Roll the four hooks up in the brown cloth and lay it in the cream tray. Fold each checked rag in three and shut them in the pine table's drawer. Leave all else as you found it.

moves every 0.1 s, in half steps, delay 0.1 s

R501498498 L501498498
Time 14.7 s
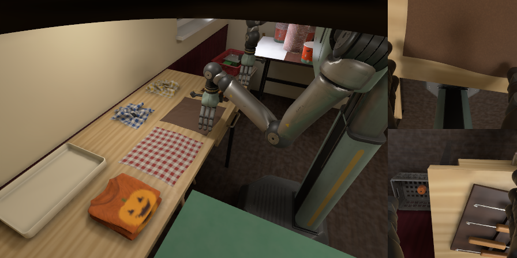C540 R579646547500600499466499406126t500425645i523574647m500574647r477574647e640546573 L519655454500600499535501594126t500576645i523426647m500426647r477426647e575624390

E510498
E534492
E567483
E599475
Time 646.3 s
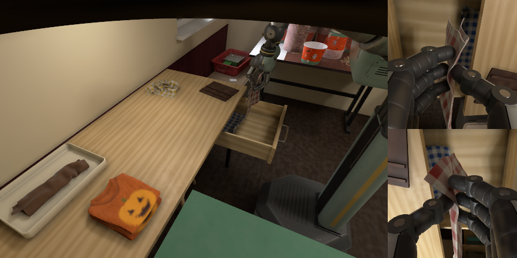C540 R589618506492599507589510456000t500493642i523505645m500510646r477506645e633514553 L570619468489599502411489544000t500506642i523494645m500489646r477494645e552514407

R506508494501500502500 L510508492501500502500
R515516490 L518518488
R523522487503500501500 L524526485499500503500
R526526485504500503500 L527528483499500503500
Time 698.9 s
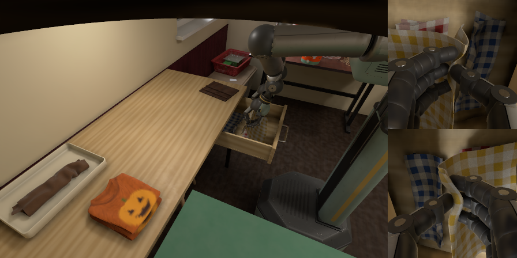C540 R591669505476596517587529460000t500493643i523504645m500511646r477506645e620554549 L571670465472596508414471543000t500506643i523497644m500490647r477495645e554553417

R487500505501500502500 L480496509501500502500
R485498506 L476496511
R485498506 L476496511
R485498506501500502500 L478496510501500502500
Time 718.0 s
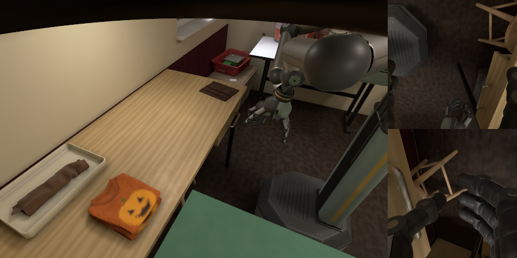C540 R586686495461590519581544461014t500483644i523515646m500516646r477515647e627579546 L570634409488599506411486543126t500576645i523426647m500426646r477426646e561537340

R549462515498500492500t500495500i500505500m500505500r500505500
R546460518498500492500t500498500i500502500m500502500r500502500
R541458521496500493500t500495500i500505500m500505500r500505500
R538454527495500491500t500498500i500502500m500502500r500502500
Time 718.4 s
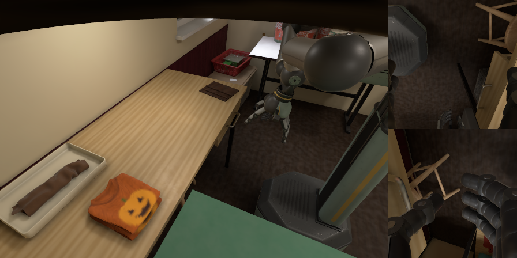C540 R597678498466592517583538460022t500480644i523519646m500519647r477519646e631575553 L570634409488599506411486543126t500576645i523426647m500426646r477426646e561537340

R535450531497500490500t500495500i500505500m500505500r500505500
R535446536498500492500t500498500i500502500m500502500r500502500
R534440538496500493500t500495500i500505500m500505500r500505500e535448540
R535440540496502493500t500498500i500502500m500501500r500502500e538444541
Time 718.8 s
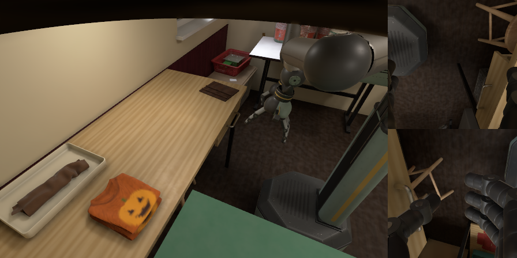C540 R605667505471595514586532459029t500476644i523523646m500523647r477523647e637567561 L570634409488599506411486543126t500576645i523426647m500426646r477426646e561537340

R533442541498502492500t500495500i500505500m500504500r500505500
R531444540497500490500t500498500i500501500m500501500r500502500
R529450537495500491500t500495500i500504500m500505500r500505500
R525456534496500493500t500498500i500501500m500502500r500501500
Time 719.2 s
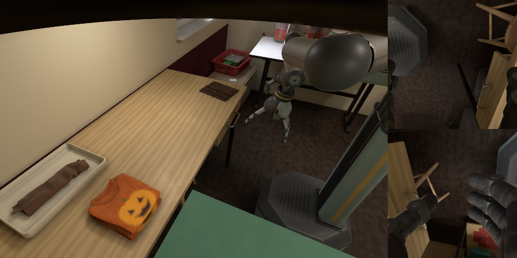C540 R612654513477597511587526458036t500473645i523527647m500526647r477527647e647555570 L571634409488599506411486543126t500576645i523426647m500426646r477426646e561537340

R523462531499500494500t500495500i500505500m500505500r500504500
R522464529499500494500t500498500i500502500m500501500r500501500
R521468527497500495500t500495500i500505500m500504500r500505500
R519470526498500496500t500498500i500501500m500501500r500502500
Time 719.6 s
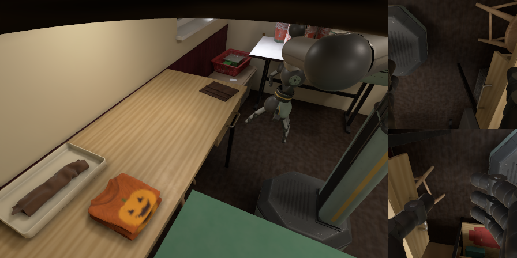C540 R618645521482598509588520458043t500469645i523530647m500530647r477530647e661547577 L571634409488599506411486543126t500576645i523426647m500426646r477426646e561537340

R518472525498500496500t500495500i500504500m500505500r500505500
R518472525498500496500t500498500i500501500m500502500r500501500
R517474523498500496500t500495500i500505500m500505500r500504500
R515478519499500494500t500498500i500502500m500502500r500501500
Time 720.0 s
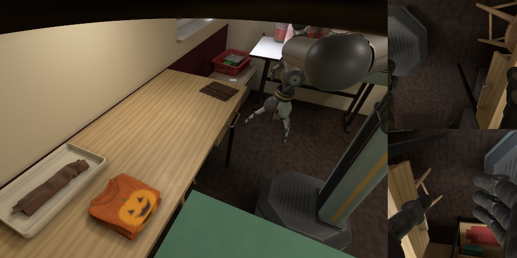C540 R622639527484598507589517458050t500466645i523533647m500533647r477533647e671543579 L571634409488599506411486543126t500576645i523426647m500426646r477426646e561537340

R513482516t500495500i500505500m500505500r500505500
R510484515498502496500t500493500i500507500m500507500r500507500
R507490508t500490500i500510500m500510500r500510500
R504496503t500488500i500511500m500511500r500512500
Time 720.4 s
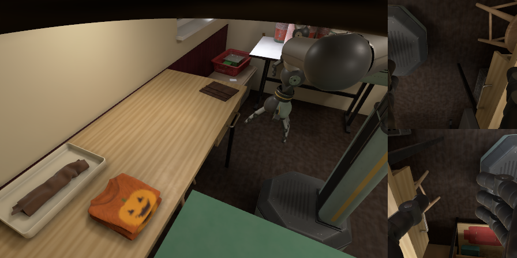C540 R624635530487599506589514457058t500462645i523537647m500537647r477537647e675541580 L571634409488599506411486543126t500576645i523426647m500426646r477426646e561537340

R502498499t500487500i500512500m500512500r500512500
Rt500487500i500512500m500512500r500512500
Rt500487500i500512500m500512500r500512500
Rt500487500i500512500m500512500r500512500
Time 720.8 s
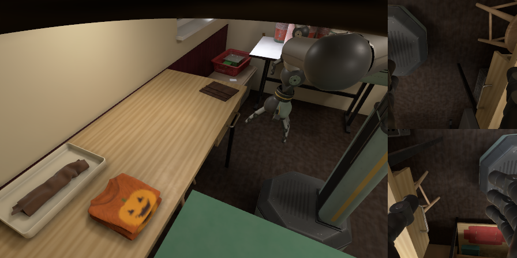C540 R624635530487599506589514457084t500449645i523550647m500550647r477550647e676541580 L571634409488599506411486543126t500576645i523426647m500426646r477426646e561537340

Rt500488501i500512500m500512500r500512500
Rt500489501i500512500m500512500r500512500
Rt500487500i500512500m500510500r500509500
Rt500491501i500509500m500508500r500508500
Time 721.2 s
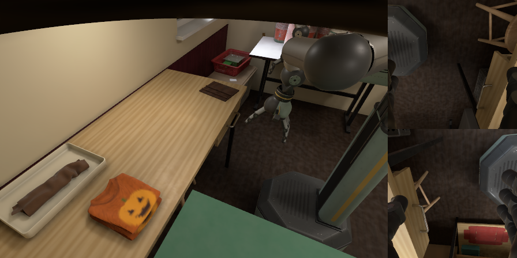C540 R624635530487599506589514457116t500434646i523567647m500567647r477567647e676541580 L571634409488599506411486543126t500576645i523426647m500426646r477426646e561537340

Rt500495500m500505500r500506500
Rt500496500i500502500
Rt500498499
hold
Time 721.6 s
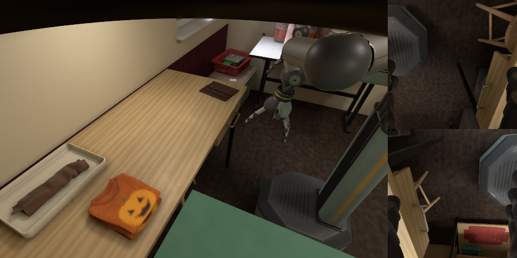C540 R624635530487599506589514457126t500427646i523574647m500574647r477574647e676541580 L571634409488599506411486543126t500576645i523426647m500426646r477426646e561537340

hold
hold
hold
hold
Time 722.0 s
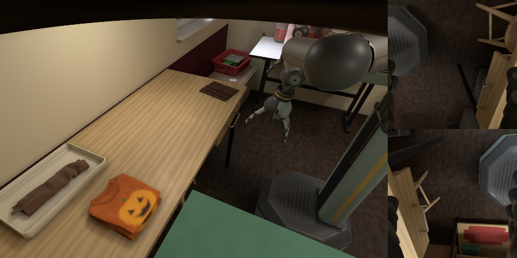C540 R624635530487599506589514457126t500425645i523574647m500574647r477574647e676541580 L571634409488599506411486543126t500576645i523426647m500426646r477426646e561537340

hold
hold
hold
hold
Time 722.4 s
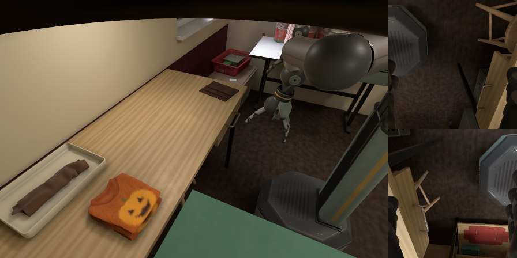C540 R624635530487599506589514457126t500425645i523574647m500574647r477574647e676541580 L571634409488599506411486543126t500576645i523426647m500426646r477426646e561537340

done
